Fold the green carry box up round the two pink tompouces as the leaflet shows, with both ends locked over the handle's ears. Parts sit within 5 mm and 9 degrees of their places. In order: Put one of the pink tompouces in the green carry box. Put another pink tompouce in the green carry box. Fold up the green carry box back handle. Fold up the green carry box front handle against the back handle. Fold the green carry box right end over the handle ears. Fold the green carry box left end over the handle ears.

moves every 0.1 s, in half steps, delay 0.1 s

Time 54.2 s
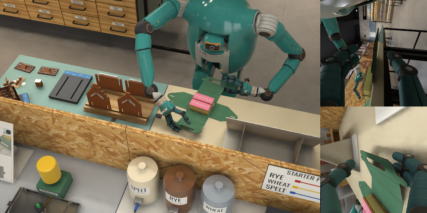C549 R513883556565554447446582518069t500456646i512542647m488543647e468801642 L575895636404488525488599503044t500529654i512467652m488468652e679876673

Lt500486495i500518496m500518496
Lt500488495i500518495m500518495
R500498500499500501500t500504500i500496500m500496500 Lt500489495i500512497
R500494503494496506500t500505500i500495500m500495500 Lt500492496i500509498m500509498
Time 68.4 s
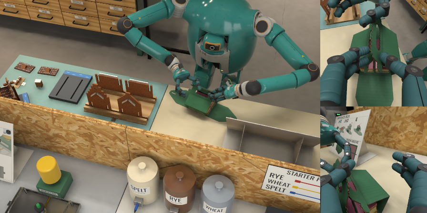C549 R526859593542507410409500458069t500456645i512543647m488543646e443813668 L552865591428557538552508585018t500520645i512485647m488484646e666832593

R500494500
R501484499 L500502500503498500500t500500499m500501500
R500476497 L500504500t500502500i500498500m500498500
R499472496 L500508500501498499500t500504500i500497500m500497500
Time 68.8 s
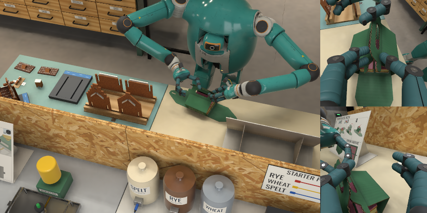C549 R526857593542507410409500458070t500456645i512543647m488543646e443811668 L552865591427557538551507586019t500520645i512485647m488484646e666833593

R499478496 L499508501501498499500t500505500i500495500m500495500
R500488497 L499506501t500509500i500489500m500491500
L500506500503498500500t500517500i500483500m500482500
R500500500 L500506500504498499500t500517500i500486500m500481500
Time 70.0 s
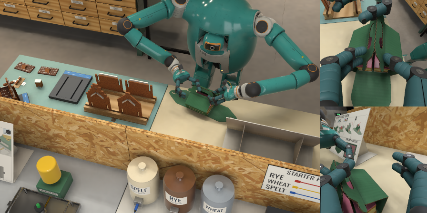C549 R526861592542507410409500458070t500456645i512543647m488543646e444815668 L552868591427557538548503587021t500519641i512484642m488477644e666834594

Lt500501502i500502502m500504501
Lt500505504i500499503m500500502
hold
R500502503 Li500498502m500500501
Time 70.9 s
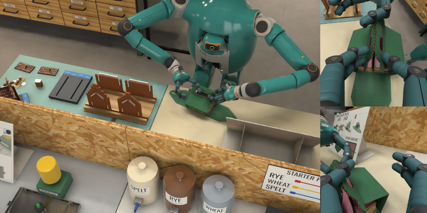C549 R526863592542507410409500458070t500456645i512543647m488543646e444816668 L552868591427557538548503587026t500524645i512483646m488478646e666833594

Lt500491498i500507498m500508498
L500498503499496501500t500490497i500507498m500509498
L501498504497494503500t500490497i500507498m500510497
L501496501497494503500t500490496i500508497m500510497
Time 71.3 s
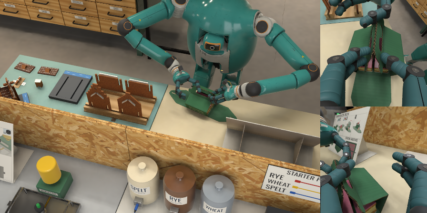C549 R526862592542507410409501458070t500456645i512543647m488543646e444816668 L552868591426557536546505589017t500519644i512488645m488482646e667833594

L501498501499496501500t500489496i500509496m500510496
Lt500489496i500510496m500509497
Lt500489496i500511496m500509497
L501498499t500488495i500512495m500509497
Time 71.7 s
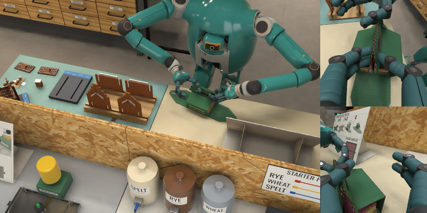C549 R526862592543507410410501457070t500455645i512543647m488543646e444816668 L552868592424556533544506590006t500513642i512491644m488489644e668833595

Rt500501501 Lt500487494i500513494m500509497
Lm500506497
Lt500485493i500516493m500509497
Rt500501500 Lt500486494i500516493
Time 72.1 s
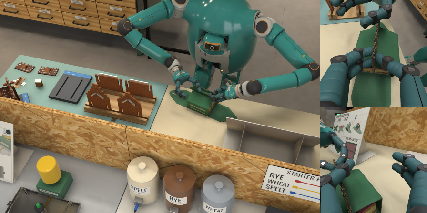C549 R526862592543507410410501457070t500455646i512543647m488543646e444816668 L552868592424556533544506590000t500510642i512494643m488493642e668833595

hold
Lt500485493i500517492m500508497
Rt500501499 Li500518492m500509497
Lt500484492
R499498499 Lm500509496
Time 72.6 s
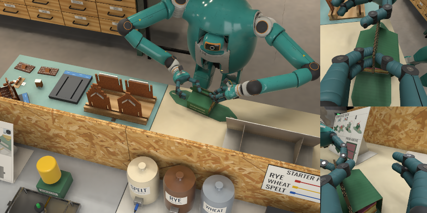C549 R526862592543507410410501457070t500456645i512543647m488543646e444816668 L553868591424556533544506590000t500510643i512494645m488494644e668832595

R499492499499498501500t500501500e500486500 Lt500483492i500519491m500509496
R497480500500498500500
R496470501503498497500 L500500500499500499500
R492470508510500490500 L500500500
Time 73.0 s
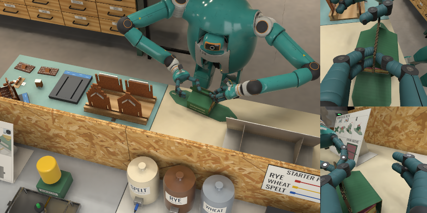C549 R526858592544508410410502456069t500457645i512543647m488543646e443811669 L553867591424556533544506590000t500510643i512495645m488494644e668832595

R483474514518500484500t500499500 L500498500499500501500
R473488521530502476500 L500496500499500501500
R463502528537502469500 L499496499
R459510533542504463500 L499496499t500484492i500516491m500508496
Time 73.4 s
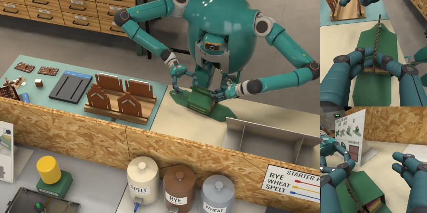C549 R521856597545518412412526460070t500456645i512543647m488543646e439805678 L553866591424556532544507590000t500510643i512496645m488494644e668832595

R455512534544504462500 L499496499499500501500t500489495i500513493m500504498
R458512537542504460500 L500494500t500487494i500515493m500506498
R459514538545506460500 L499494501t500489495i500513493m500505498
R462514541545508460500 L497494500497500500500
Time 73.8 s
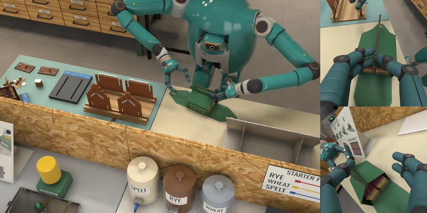C549 R511859605549533419423561479070t500456645i512543647m488543646e434801695 L553865591424556532544508590000t500511644i512496645m488493644e669831595

R463514542544510462500 L499496499
R465516547544512462500 L500498500t500488495i500514493m500506498
R466514548544512462500 L500498500
R466516548542512463500
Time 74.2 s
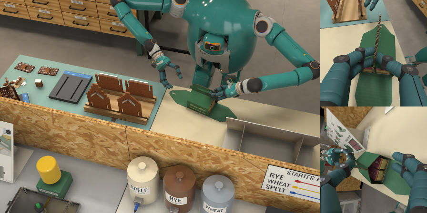C549 R504862615553544427444582508070t500456645i512543647m488543646e434800710 L552864591424556531544509590000t500511644i512496645m488494644e669831595

R466522545540512466500
R470536538534510472500
R475550531525508477500
R480562523516504487500
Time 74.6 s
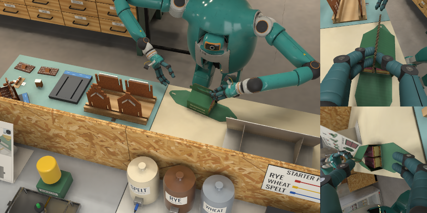C549 R498869623558549435464587534070t500456645i512543647m488543646e434803719 L552864591424556531544509590000t500511644i512496645m488494645e669831595

R484564516508502494500
R490552507
R494534503
R499516501
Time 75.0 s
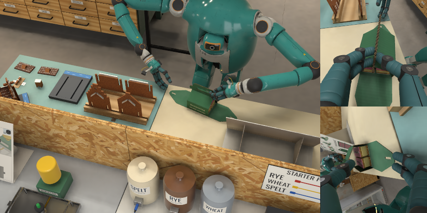C549 R495880626558550436467587537070t500456645i512543647m488543646e433811720 L552864591424556531544509590000t500511644i512496645m488494645e669831595

R497506500
hold
R500500500
hold
R503500500 L500500500504500499500
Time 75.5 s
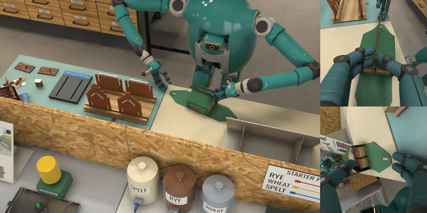C549 R495881626558550436467587537070t500456645i512543647m488543646e433811720 L552864591424556531544509590000t500511644i512496645m488494645e669831595

R503500500 L500500500508500497500e494494494
R506500500 L503500497511500497500
R507498499 L507500493513500501500
R510498499499498501500 L511500491513500507500t500486493i500515492m500507497
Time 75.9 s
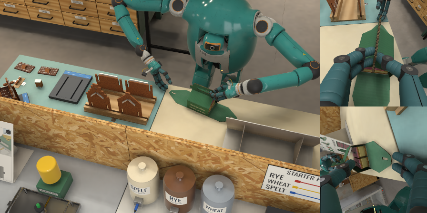C549 R496881626558550436467587537070t500456645i512543647m488543646e433811720 L553864591424555536544502590000t500511644i512496645m488493645e668831594

R510500499 L516500490510500513500t500487494i500514493m500506497
R507500499 L516500490507500513500
R504500499 L511500491506500508500t500485493i500516492m500508497
R503500500 Lt500482491i500518490m500510496
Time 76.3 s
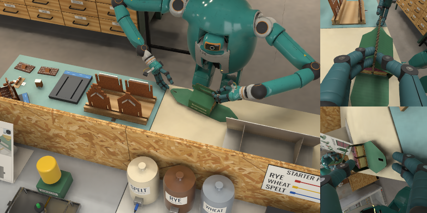C549 R498881625558550436466587537070t500456645i512543647m488543646e433811719 L556864589420546539544500590000t500511644i512496645m488494644e670834597

Lt500487494i500515492m500506498
hold
hold
L503502500500500503500
L504502499501500504500
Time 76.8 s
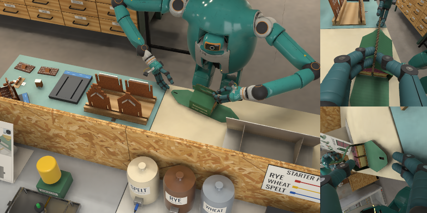C549 R498881625559550436466587537070t500456645i512543647m488543646e433811719 L556864589420546539544500590000t500511644i512496645m488494645e671835598

L506502497503500506500
L506502494503500506500
L504502496504500504500
L504502499504500504500
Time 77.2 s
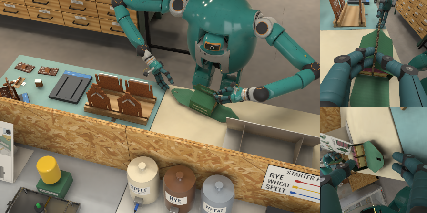C549 R498881626559550436466587537070t500456645i512543647m488543646e433811719 L557864588419542540544499590000t500511644i512496645m488493645e671836599

Lt500486493i500516491m500507497
L501500499t500484492i500518490m500509496
Lt500485493i500517490m500508497
Lt500487494i500515491m500506498
hold
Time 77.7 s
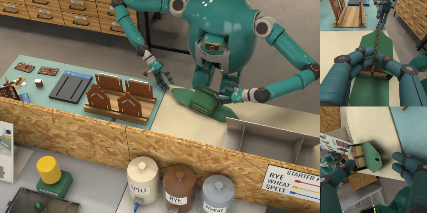C549 R498881626559550436466587537070t500456645i512543647m488543646e433811719 L557864588418541540544499590000t500511644i512496645m488494645e672837599

R506500497
R513500493
R524502484
R532502479
R538500476
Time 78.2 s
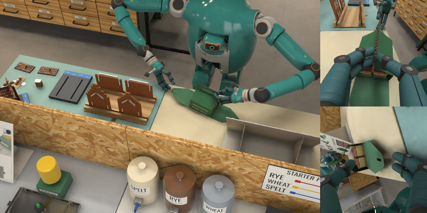C549 R502881623559550436466587536070t500456645i512543647m488543646e432812712 L557864588418541540544499590000t500511644i512496645m488493645e672837599

R537496477499500499500
R532486482496500496500 L499500501499500499500
R527476487492500492500 L496500504497500497500
R520464491487500487500 L492500506496500493500
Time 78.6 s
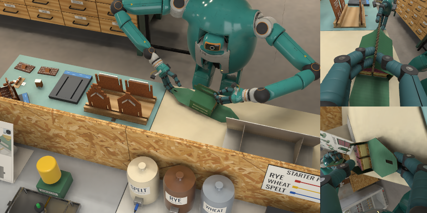C549 R509879619560547435468588535070t500456645i512543647m488543646e432814707 L557864588418542540544499590000t500511644i512496645m488493645e671836599

R517456494486500486500 L489500509493502490500
R517454491484500487500 L486500509493502490500
R524458487483500486500 L486500509494500489500
R530466484483500486500 L486500509493500487500
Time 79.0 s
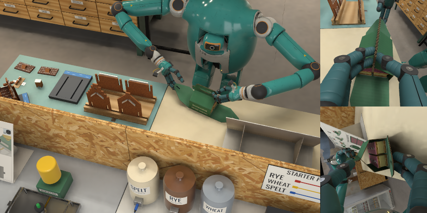C549 R513869617564534431477594525070t500456645i512543647m488544646e433822712 L555864589422549538544500590000t500511644i512496645m488493645e669833596

R533472484486500486500 L486498509493500490500
R532478482486500486500m500498501 L490498507496500493500
R532484482484500487500 L493500504497500494500
R525490486489500492500
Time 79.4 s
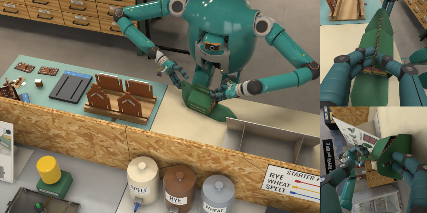C549 R520863613566520428487598514070t500456645i512543647m488543647e435835711 L553864591426556536544500590000t500511644i512496645m488493645e667830593

R516494490494500494500m500499500
R507498496497500497500 Lt500486494i500516491m500507497
Lt500488495i500515492
Lt500486494i500516491
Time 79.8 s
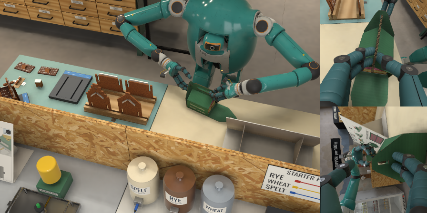C549 R523862611567514427490599510069t500456645i512543647m488542647e436839710 L552864591426557536544501590000t500510644i512496645m488493645e667830593

Lt500484492i500518490m500509496
R501500499 Lt500486493i500517491m500508496
R506500497 Lt500488494i500515492m500507497
R507500496m500500499
R508498494
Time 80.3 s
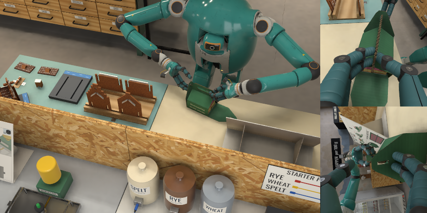C549 R524862611567514427490599510069t500456645i512543647m488542647e436839709 L552864591426557536544501590000t500510644i512496645m488493645e667830593

R508500494m500501499
R510500493m500501500 Lt500486494i500516491
R508500494 Lt500488495i500515492
R508498494 Lt500486494i500516491
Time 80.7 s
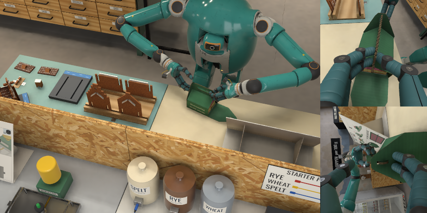C549 R526862610567514427490599510069t500456645i512543647m488543646e436839706 L552864591426557536544501590000t500510644i512496645m488493645e667830593

R511498494 Lt500484492i500518490m500509496
R500500500 L500500500t500482491i500519489m500511495
Rm500500501 Lt500481490i500520488m500512494
Li500521488
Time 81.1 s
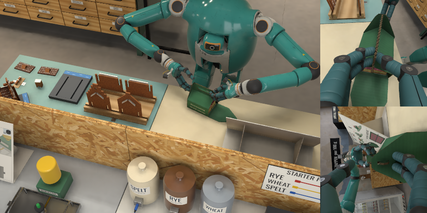C549 R526862610567515427489599511070t500456645i512543647m488544646e436838705 L553864590426557536544501590000t500510644i512496645m488493645e667830593

hold
hold
R500500500
R499500501t500505500i500495500m500495500 Lt500486493i500515492m500509496
R494496503t500512500i500488500m500488500 Lt500496498i500504498m500503499
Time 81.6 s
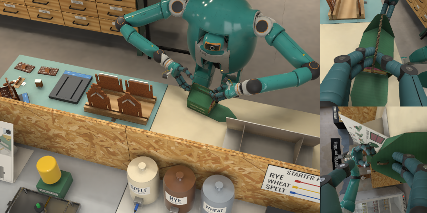C549 R526862610567514427490599510070t500456645i512543647m488544646e436839706 L552864591426557536544501590000t500510644i512496645m488493645e667830593

R489492509t500512500m500488500 Lt500501500i500499500m500499500
R484486513499496504500t500512500i500488500m500488500 Lt500502500i500498500m500498500
R482480513497492508500t500511500i500489500m500488500 Lt500503500i500497500m500496500
R484474507494486517500t500504499i500496499m500497499 Lt500504500i500495500m500495500
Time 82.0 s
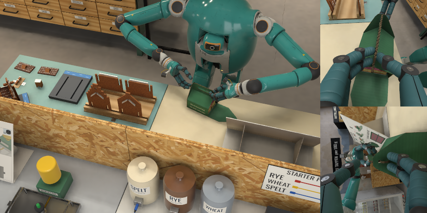C549 R523860612568515428488599509044t500469645i512530647m488531647e435834709 L552864591426557536544501590003t500512644i512494645m488491645e667830593

R492472503493478527500t500513497i500490498m500490498 Lt500515501i500482501m500485501
R500472497492472534500t500502500i500498500m500499500 L506496497t500522501i500474501m500478501
R506474494490468538500t500509498i500492498m500492499 L513492493t500528501i500474502m500472501
R508474494490468541500t500497502i500500501m500500501 L523486489497502500500t500519500i500477500m500478500
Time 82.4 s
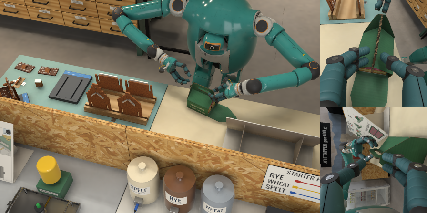C549 R522854612575526439467594500028t500478644i512523646m488524646e433817703 L553863590426557536544501590036t500529645i512476646m488475646e668829594

R508474494490468541500t500505499i500496499m500496499 L530484484494504503500i500485500m500486500
R510472493490466541500t500496502i500503501m500502501 L537490480484508507500
R513474493490466541500t500497501 L540498474475512511500
R510474493490468541500m500502501 L541506473466516514500t500501500
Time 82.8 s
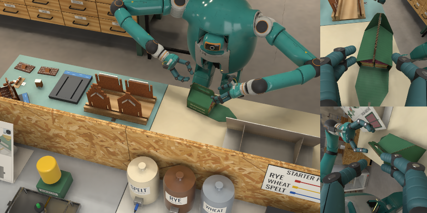C549 R524849612577545456442580481025t500479645i512521646m488522646e435801693 L560861587426557534548510587068t500543645i512458646m488458646e673827597

R510474493490468541500 L541514470458520517500
R516478490490466541500 L542518469452524520500
R523484486490466541500 L542522469451524521500
R531494480490466541500 L541522470452524520500e526510528
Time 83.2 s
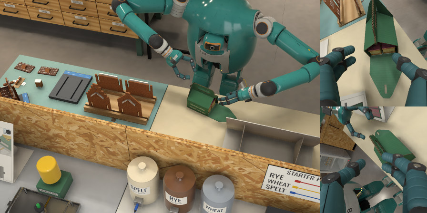C549 R526845610570565470429557459030t500476646i512523646m488523646e439792683 L569864580423557528557542571070t500544645i512457646m488458646e679829603

R540502474490468541500 L540522469451524518500
R547508470489468540500 L541522467449524520500
R551514469489468540500 L542524469452524520500
R554516469489468542500e578462414 L540528472455522520500
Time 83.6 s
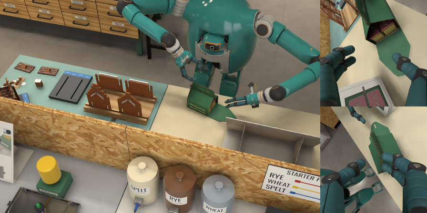C549 R535846605554582479428531438030t500476646i512523646m488523646e451785665 L578868573419554521558571540070t500544645i512457646m488458646e683834609

R554516469490468541500e585462421 L532534476459520518500
R548516472490470535500e580470433 L524540482467516513500
R538512476490476530500 L516540487479510507500
R525510483494484523500 L506536494489504503500
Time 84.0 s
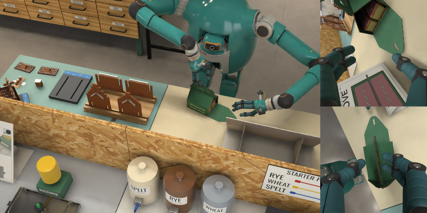C549 R545850598533593483439507421030t500476646i512523646m488523646e467779650 L584876568415550518552585511070t500544645i512457646m488458646e683843613

R517504489496490513500 L501524499
L500514500
hold
R500500500500500500500
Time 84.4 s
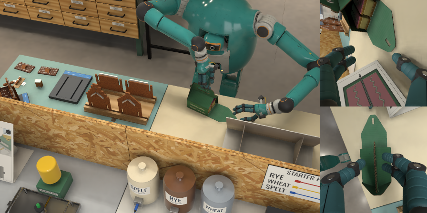C549 R547851596526595482444500417030t500476646i512523646m488523646e472778648 L585881568415550518552585508070t500544645i512457646m488458646e683845614

hold
Rt500505500i500496500m500495500
R500504500503500503500
R500510500504500507500t500505500i500496500m500495500
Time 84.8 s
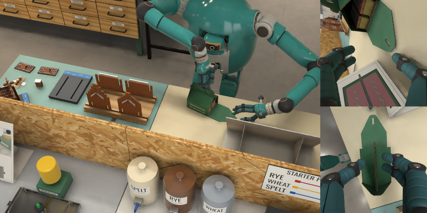C549 R547851596526595483444500417026t500478646i512522646m488521647e472778647 L585881568415550517552585508070t500544645i512457646m488458646e683845614

R500520500509498514500t500505500i500496500m500495500 L499500501
R500526500511498517500t500505500i500496500m500495500 L499500501500502500500
R500530500513498518500t500505500i500496500m500495500
R501528499511500517500t500505500i500495500m500495500 L497500500
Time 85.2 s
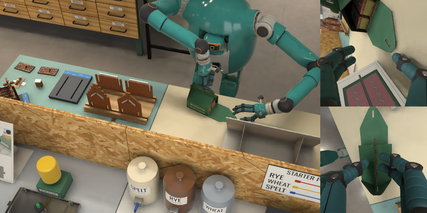C549 R547856597516598490445500416015t500484646i512517646m488515647e479779643 L584880568415550518552585507070t500544645i512457646m488458646e683845614

R501522499509500514500t500505500i500496500m500495500
R500514500504500510500t500505500i500495500m500495500
R500506500503500506500t500505500i500495500m500495500 L499500501
Rt500505500i500495500m500499500 L499500501499502501500
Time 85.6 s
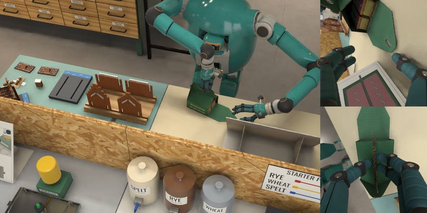C549 R547860596507600495445500416004t500490646i512512646m488511647e484779640 L584880568415550518552585507070t500544645i512457646m488458646e683845614

R501500501499500501500t500504500i500495500m500501500 L499500501
R500500503494500503500t500501499i500499500m500498499
R499500504492500503500t500504498i500497498m500494498
R496498504492500500500t500507496i500494497m500491497
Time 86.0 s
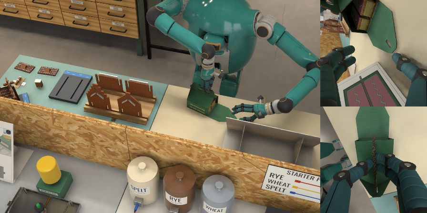C549 R547860597506600493445497416001t500492646i512511647m488511647e484778641 L584880568415550519551586506070t500544645i512457646m488458646e682845614

R492494506492500497500t500509496i500493497m500491497
R487492507493500493500i500494498 L497500500
R486490509493500490500
R487490510493500490500
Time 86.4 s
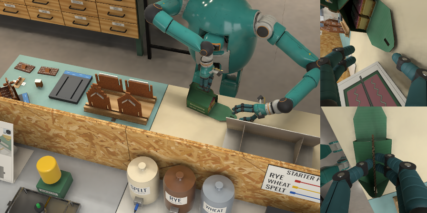C549 R545859598509599487445494417000t500492645i512509646m488509647e479777644 L583880568415550519551586506070t500544645i512457646m488458646e682845614

R490492507496500493500
R493494504497500494500
hold
hold
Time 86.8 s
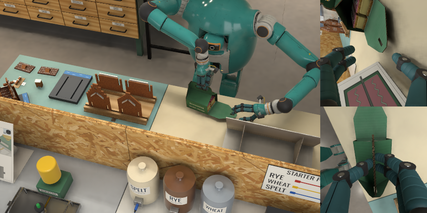C549 R543858599514598484445494417000t500492645i512509646m488509647e474777646 L583880568415550519551586506070t500544645i512457646m488458646e682845614

R500498500
L496500504
L490500510
L480500517
